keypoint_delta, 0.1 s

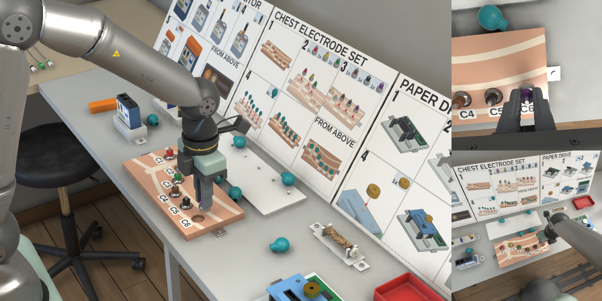R -59 805 1063, 1 100 0, 51 0 -86, 13. Camera 1707, -1 55 84, 100 2 0

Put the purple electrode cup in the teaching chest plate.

R488507496506500489493500511
